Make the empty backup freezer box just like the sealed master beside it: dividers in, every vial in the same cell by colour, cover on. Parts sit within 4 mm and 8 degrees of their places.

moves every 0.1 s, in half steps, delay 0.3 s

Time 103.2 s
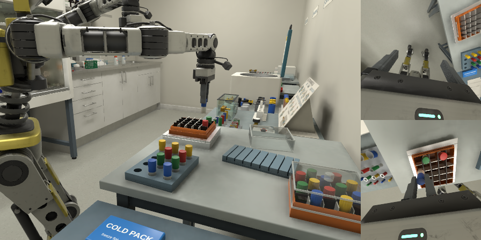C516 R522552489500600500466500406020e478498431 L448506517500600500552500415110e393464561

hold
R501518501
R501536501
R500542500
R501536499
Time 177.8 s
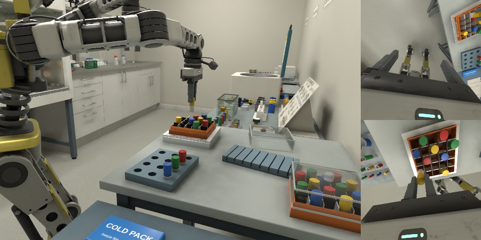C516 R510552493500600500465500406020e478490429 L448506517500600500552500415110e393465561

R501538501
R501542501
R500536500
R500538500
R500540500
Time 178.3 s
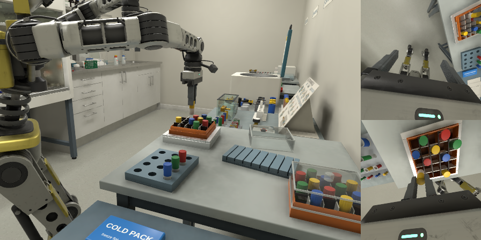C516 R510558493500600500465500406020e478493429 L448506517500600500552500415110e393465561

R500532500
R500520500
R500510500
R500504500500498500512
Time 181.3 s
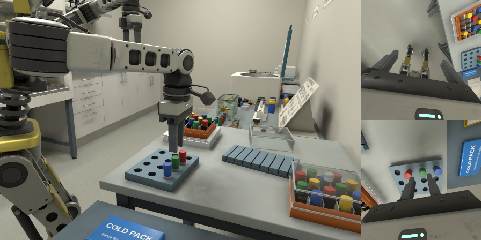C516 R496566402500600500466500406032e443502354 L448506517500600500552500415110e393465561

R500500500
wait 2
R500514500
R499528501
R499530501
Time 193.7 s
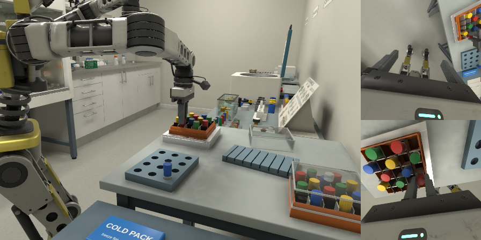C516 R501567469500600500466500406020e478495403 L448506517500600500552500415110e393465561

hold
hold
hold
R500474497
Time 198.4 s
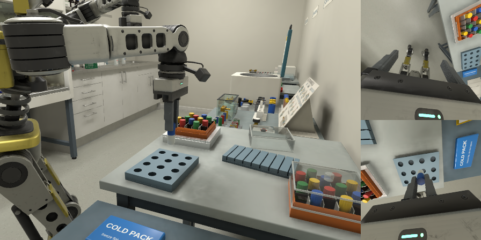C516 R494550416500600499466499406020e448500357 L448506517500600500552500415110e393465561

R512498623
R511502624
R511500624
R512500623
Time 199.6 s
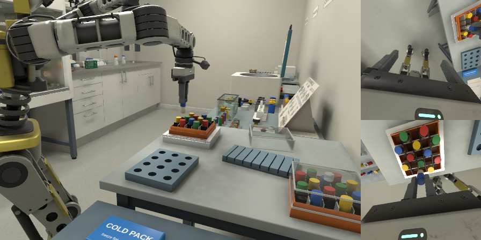C516 R501551487499600499466499406020e479489419 L448506517500600500552500415110e393465561

R500500500
hold
hold
R500520500
R500538500
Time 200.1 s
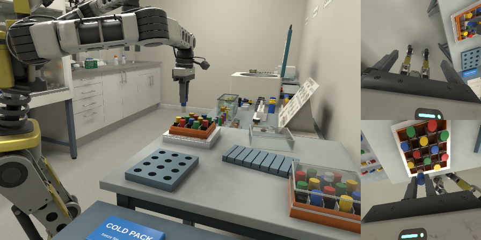C516 R502552489500600500466500406020e479489422 L448506517500600500552500415110e393465561

R501542499
R501538499
R500538500
R499538499
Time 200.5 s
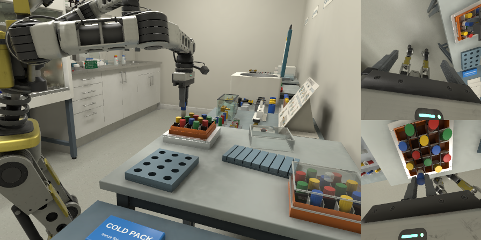C516 R502558489500600500466500406020e479492422 L448506517500600500552500415110e393465561

R500530500
R500520500
R500510500
R500504500500500500512
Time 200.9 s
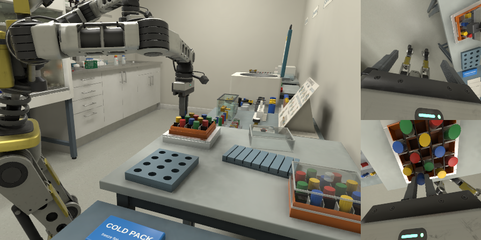C516 R502566489500600500466500406020e479496422 L448506517500600500552500415110e393465561

hold
hold
hold
hold
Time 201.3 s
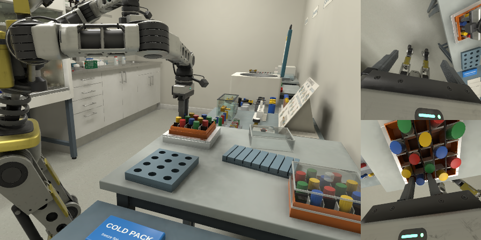C516 R502567489500600500466500406032e479497423 L448506517500600500552500415110e393465561

hold
hold
R500474494
R502450480
R509450439
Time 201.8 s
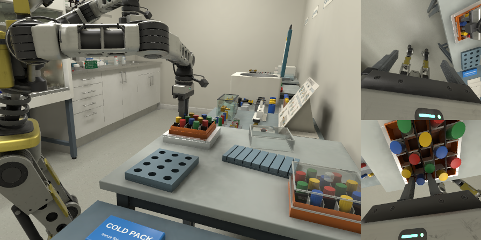C516 R502567489500600500466500406032e479497423 L448506517500600500552500415110e393465561

R514468396500500500503
R517484375
R516496371e477494389
R515500372500502500500
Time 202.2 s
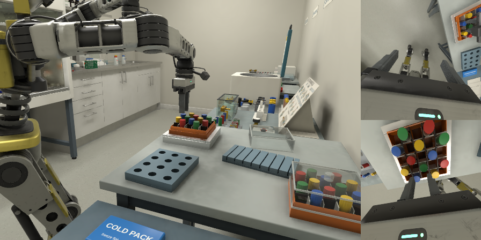C516 R503559480500600500466500406032e479492409 L448506517500600500552500415110e393465561

R516500371
R517500370
R516500374
R516500385
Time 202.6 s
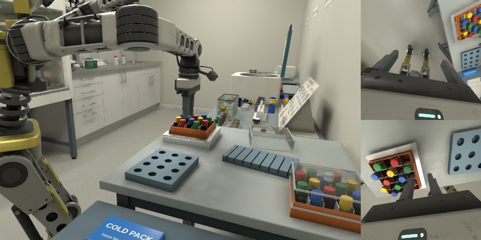C516 R506557451500600501465501406035e472493385 L448506517500600500552500415110e393465561

R512502401499502501500
R509500428
R508500455
R504500479
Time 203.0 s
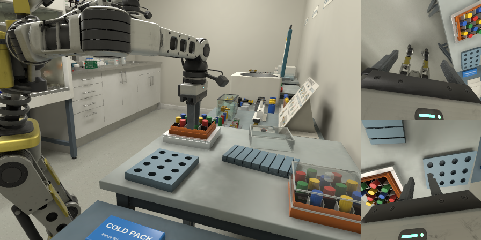C516 R509557424500600501465501406035e461497368 L448506517500600500552500415110e392465561

hold
hold
hold
hold
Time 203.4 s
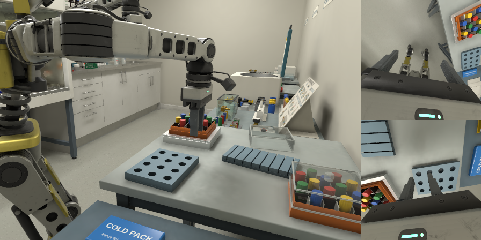C516 R510557416500600500464500407035e458497366 L448506517500600500552500415110e392465561

hold
B508500504
B521500510
B536501517
B547501523
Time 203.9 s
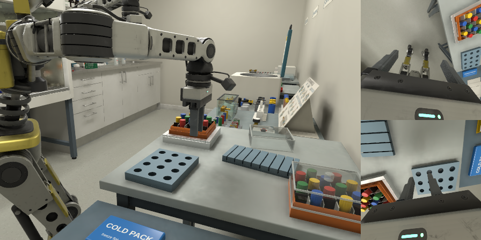C516 R511557417500600500464500407035e460497367 L448506517500600500552500415110e393465561

B555501526
R501500501 B558501528
B556501527
B550501525
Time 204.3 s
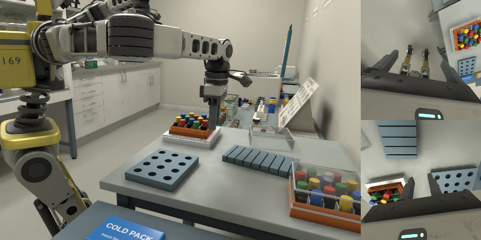C516 R530557437500600500471500404035e482497384 L461506533500600500558500418110e403465573

B541501520
B529501514
B515501507
hold
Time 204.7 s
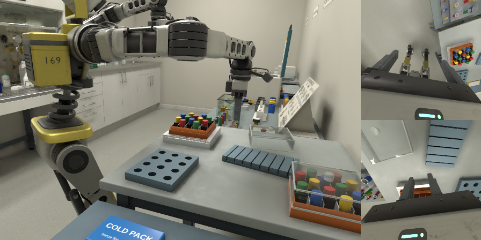C516 R550558463499600500478500402035e506497405 L474506553500600500564500423110e413465588

hold
hold
hold
hold
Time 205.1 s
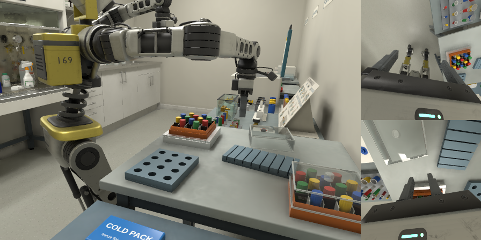C516 R553557467500600500479500402035e510497409 L476506556500600500565500424110e414465591

hold
R504500501
R526500505
R553500509
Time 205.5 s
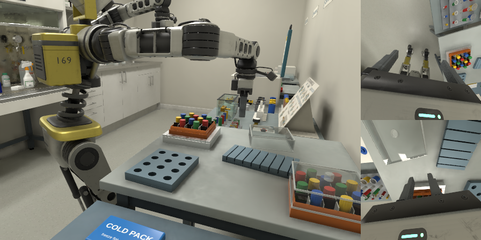C516 R553557467500600500479500402035e510497409 L476506556500600500565500424110e414465591

R585502513
R605506518
R598520517
R578530514
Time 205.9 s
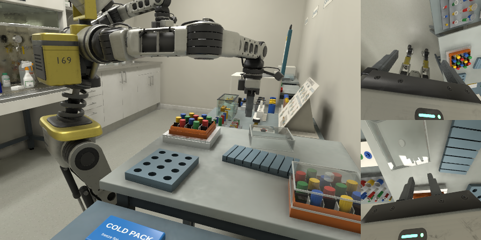C516 R567558469499600500479500402035e515496417 L476506556500600500565500424110e414465591

R545532508
R520526502
R506516500
hold
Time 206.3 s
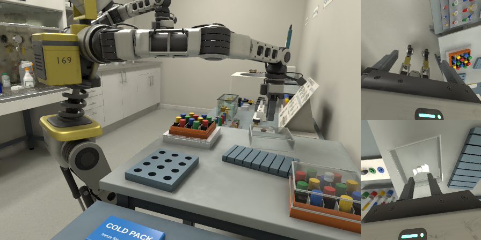C516 R581563471499600500479500402035e521498433 L476506557500600500565500424110e414465591

hold
hold
hold
hold
hold
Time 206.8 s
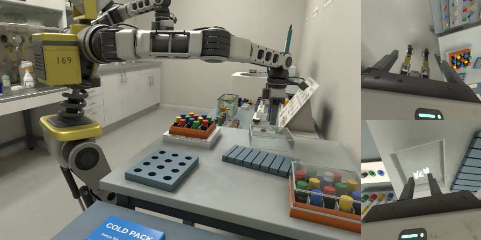C516 R582565471500600500479500402035e521499434 L476506556500600500565500424110e414465591

R500518500
R500534497
R499534499
R500526500
R500516500
hold
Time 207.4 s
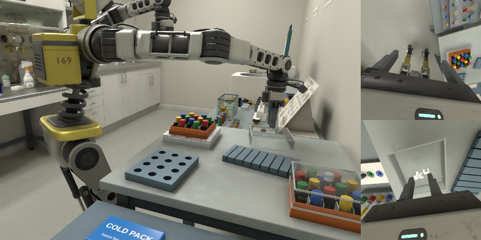C516 R582570471500600500479500402035e521501434 L476506556500600500565500424110e414465591

hold
R500500500499500499465
hold
hold
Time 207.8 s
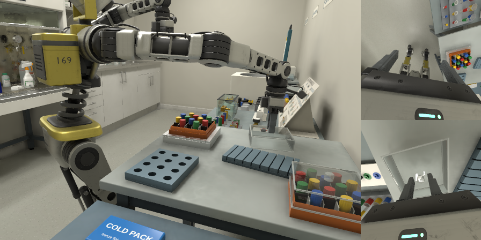C516 R582573471500600500479500402035e521502435 L476506556500600500565500424110e414465591

hold
hold
hold
R500474500
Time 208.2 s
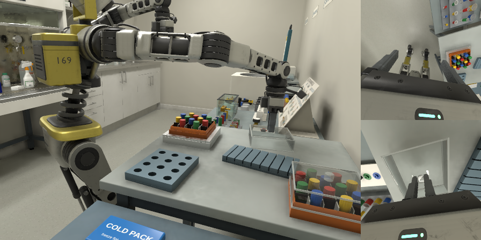C516 R582573471500600500479500402017e521502434 L476506556500600500565500424110e414465591

R496446501
R483416503
R463402504e485460458
R429416507501502501500e478468440
R401444510501506501500e470482430
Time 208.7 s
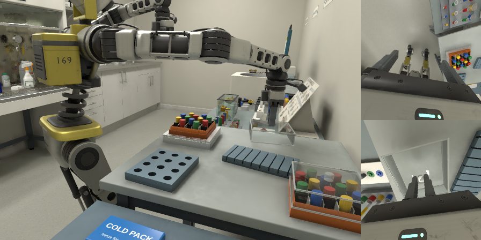C516 R580562471500600499479499402017e521498431 L476506557500600500565500424110e414465591

R386472512500508500500
R379492511499510501500
R377498512500510503500
R376500514500510503500
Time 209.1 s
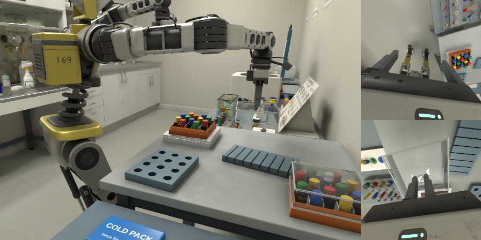C516 R561549473501600500476500403017e515494417 L476506556500600500565500424110e414465591

R376502514500510503500
R379502514500508503500
R391504512500506500500
R408504509500504500500
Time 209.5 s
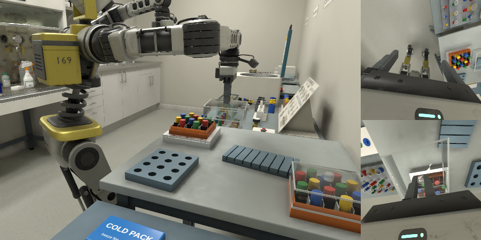C516 R534548476501600500468500405017e509496409 L476506556500600500565500424110e414465591

R435504507500502503500
R460506504
R480504503
hold
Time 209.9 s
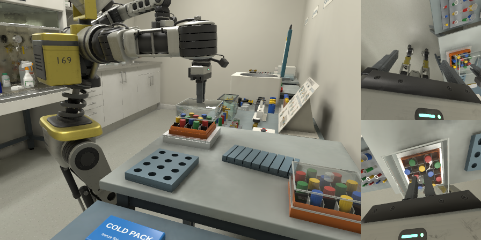C516 R514549478501600499465500406017e508497407 L476506556500600500565500424110e414465591

hold
hold
hold
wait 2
R500504500
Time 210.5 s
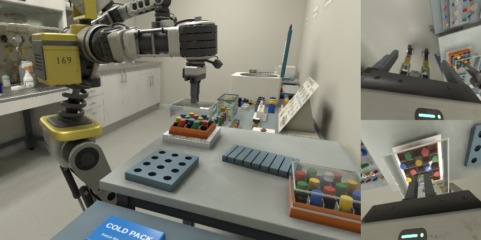C516 R512550479500600499465500406017e509497407 L476506556500600500565500424110e414465591

R500512500
R500526500
R500538500
R500536500
R500524500
R500516500
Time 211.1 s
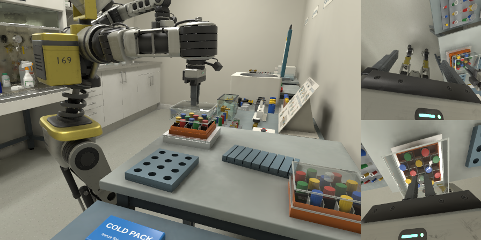C516 R512555479500600499465499406017e509498407 L476506556500600500565500424110e414465591

R500516500
R500514500
R500510500
R500506500
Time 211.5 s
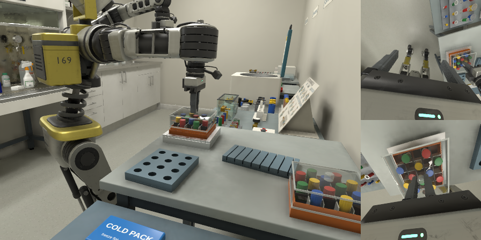C516 R512560479500600499465500406017e509499407 L476506556500600500565500424110e414465591

hold
hold
R500506500500500500517
hold
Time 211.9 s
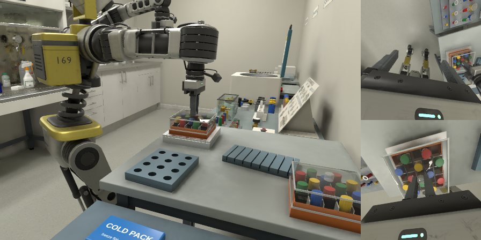C516 R512561479500600500465500406017e509499408 L476506556500600500565500424110e414465591

hold
hold
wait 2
R500474500
R497444500500500500536
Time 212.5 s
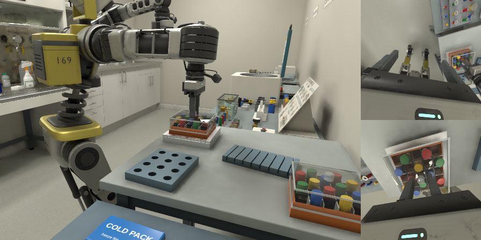C516 R512562479500600500465500406034e509499408 L476506556500600500565500424110e414465591

R490414504e499476501
R482396507
R475404509
R469426509
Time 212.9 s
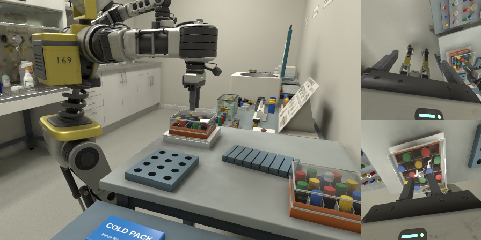C516 R510547480501600500465500406070e509496407 L476506556500600500565500424110e414465591

R476450508
R487472504
R494490503
R499498501
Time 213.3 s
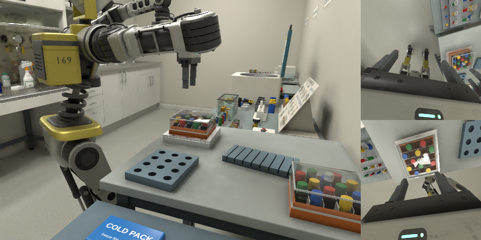C516 R505533481501600500465500406070e510491411 L476506557500600500565500424110e414465591

hold
hold
hold
hold
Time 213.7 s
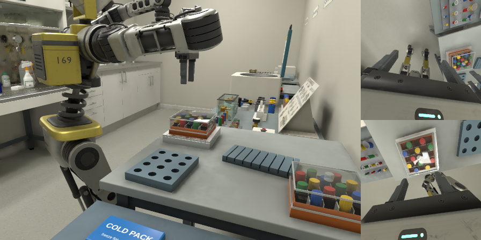C516 R504532482500600500465500406070e511491411 L476506556500600500565500424110e414465591

hold
hold
hold
hold
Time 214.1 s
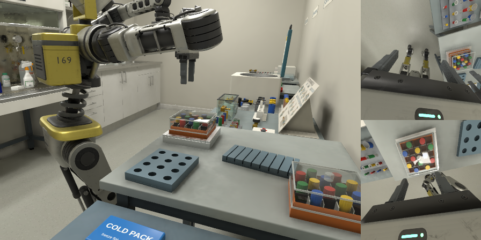C516 R504532482500600500465500406070e511491411 L476506556500600500565500424110e414465591

hold
hold
hold
hold
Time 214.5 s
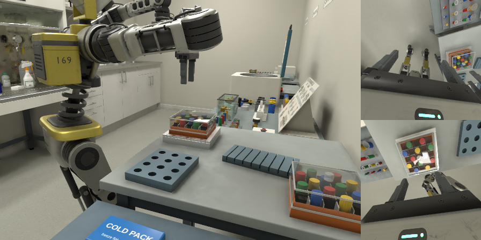C516 R504532482500600500465500406070e511491411 L476506556500600500565500424110e414465591

done
